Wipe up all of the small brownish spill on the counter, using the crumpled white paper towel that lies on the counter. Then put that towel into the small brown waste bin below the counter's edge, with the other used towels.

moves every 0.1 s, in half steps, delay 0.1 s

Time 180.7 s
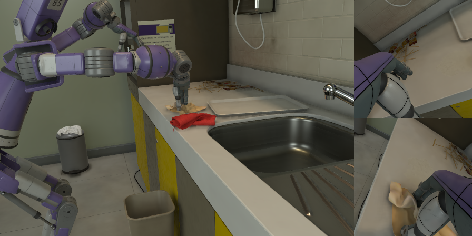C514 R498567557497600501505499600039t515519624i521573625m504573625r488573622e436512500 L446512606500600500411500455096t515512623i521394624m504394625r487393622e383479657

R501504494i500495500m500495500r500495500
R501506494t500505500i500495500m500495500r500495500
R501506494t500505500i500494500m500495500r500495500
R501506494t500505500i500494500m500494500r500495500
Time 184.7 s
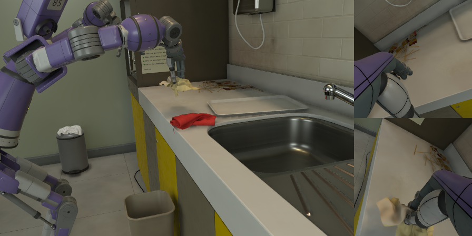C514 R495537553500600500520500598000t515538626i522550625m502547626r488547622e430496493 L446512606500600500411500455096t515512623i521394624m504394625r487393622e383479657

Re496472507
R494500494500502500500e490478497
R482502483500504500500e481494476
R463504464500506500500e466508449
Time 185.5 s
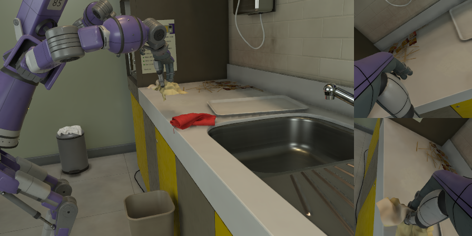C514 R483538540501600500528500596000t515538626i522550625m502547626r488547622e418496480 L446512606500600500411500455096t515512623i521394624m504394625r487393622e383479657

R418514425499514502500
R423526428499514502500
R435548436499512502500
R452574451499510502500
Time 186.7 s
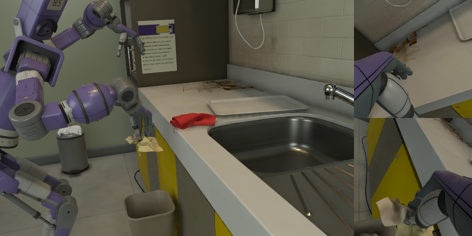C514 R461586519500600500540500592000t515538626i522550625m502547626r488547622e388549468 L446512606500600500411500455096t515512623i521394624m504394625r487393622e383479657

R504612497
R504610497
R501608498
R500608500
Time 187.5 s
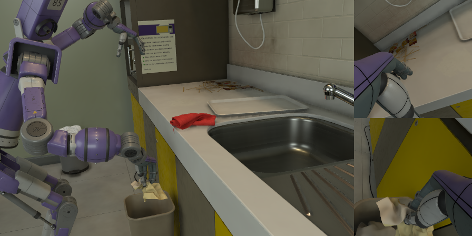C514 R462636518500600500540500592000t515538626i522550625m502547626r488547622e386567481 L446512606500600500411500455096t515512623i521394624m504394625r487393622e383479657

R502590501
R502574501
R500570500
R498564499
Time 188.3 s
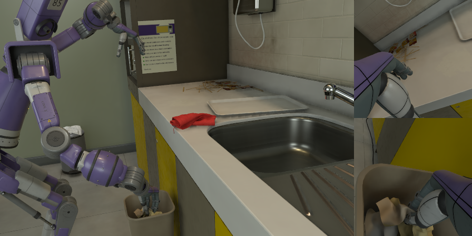C514 R462662518500600500540500592000t515538626i522550625m502547626r488547622e392577495 L446512606500600500411500455096t515512623i521394624m504394625r487393622e383479657

hold
hold
hold
hold
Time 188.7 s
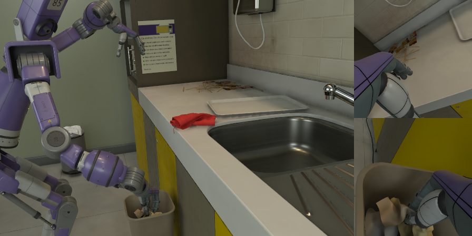C514 R462662518500600500540500592000t515538626i522550625m502547626r488547622e392577495 L446512606500600500411500455096t515512623i521394624m504394625r487393622e383479657

hold
hold
hold
R500498500
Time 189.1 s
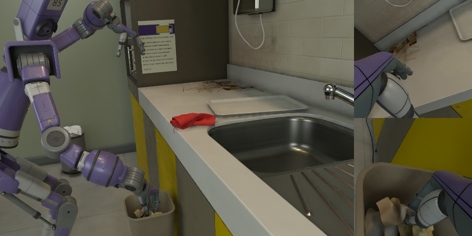C514 R462662518500600500540500592000t515538626i522550625m502547626r488547622e392577495 L446512606500600500411500455096t515512623i521394624m504394625r487393622e383479657

Rt502520493i498495498m502502500r499506502
R500496500t500484502i501527504m500528504r495536505
R500496500t500454499i501547501m499553501r499550502
R500496500t500450498i499551497m501551498r501547498
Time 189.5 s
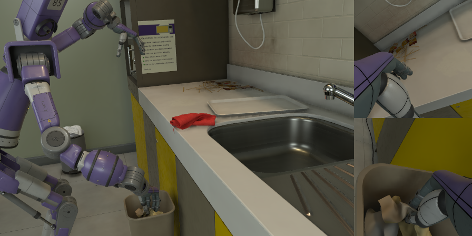C514 R462661518500600500540500592013t515535626i522562628m503563629r485567627e392577495 L446512606500600500411500455096t515512623i521394624m504394625r487393622e383479657

Rt500463495i498532495m502531496
R500496500i499514496m502513496r502513496
R500494500m501504499
R500480500t500498500
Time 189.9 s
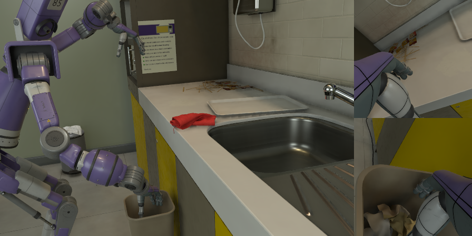C514 R462661518500600500540500592096t515489623i521605624m504605625r487605622e392577495 L446512606500600500411500455096t515512623i521394624m504394625r487393622e383479657

R500466500i500501500
R500456500
R500450500
R498448499
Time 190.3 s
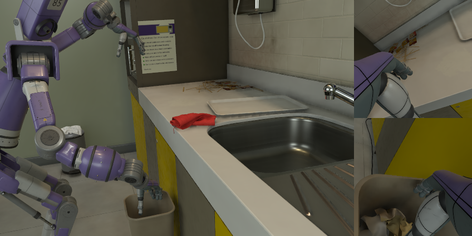C514 R462652519501600500540500592096t515488623i521606624m504606625r488606622e389574489 L446512606500600500411500455096t515512623i521394624m504394625r487393622e383479657

R495444497
R489432496
R482418495
R479410493
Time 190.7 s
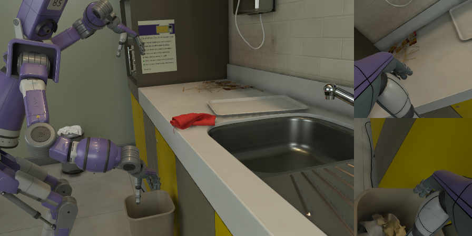C514 R460640518501600499540500592096t515488623i521606624m504606625r488606622e386570483 L446512606500600500411500455096t515512623i521394624m504394625r487393622e383479657

R478408495
R478408495
R479416493
R483428493
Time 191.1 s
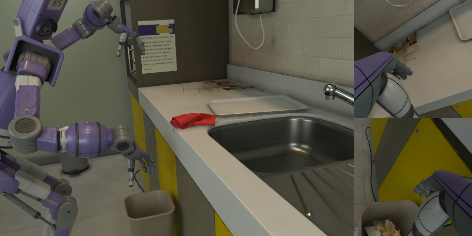C514 R456621517501600500540500592096t515488623i521606624m504606625r488606622e380561473 L446512606500600500411500455096t515512623i521394624m504394625r487393622e383479657

R488450498
R494472499
hold
hold
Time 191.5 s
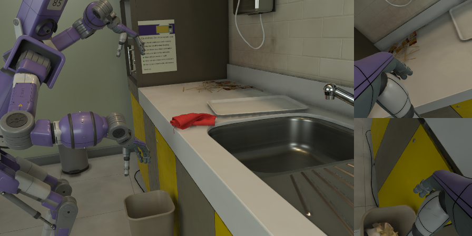C514 R453612516500600500540500592096t515488623i521606624m504606625r488606622e377556469 L446512606500600500411500455096t515512623i521394624m504394625r487393622e383479657

hold
hold
hold
hold
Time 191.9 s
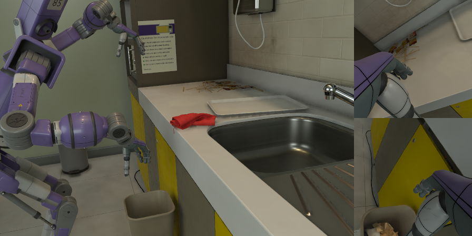C514 R453612516500600500540500592096t515488623i521606624m504606625r488606622e377556469 L446512606500600500411500455096t515512623i521394624m504394625r487393622e383479657

hold
hold
hold
hold
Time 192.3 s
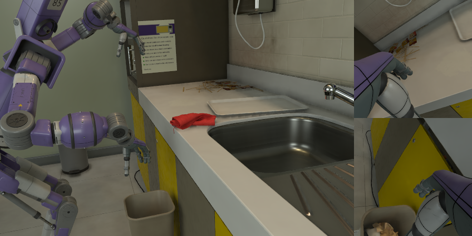C514 R453612516500600500540500592096t515488623i521606624m504606625r488606622e377556469 L446512606500600500411500455096t515512623i521394624m504394625r487393622e383479657

hold
hold
hold
hold
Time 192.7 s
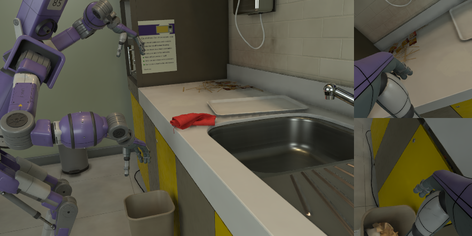C514 R453612516500600500540500592096t515488623i521606624m504606625r488606622e377556469 L446512606500600500411500455096t515512623i521394624m504394625r487393622e383479657

hold
hold
hold
hold
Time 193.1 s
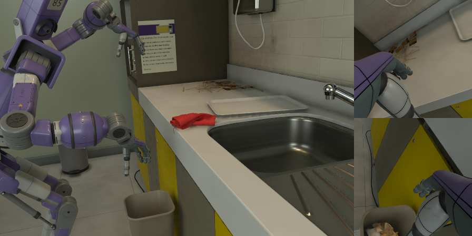C514 R453612516500600500540500592096t515488623i521606624m504606625r488606622e377556469 L446512606500600500411500455096t515512623i521394624m504394625r487393622e383479657

done
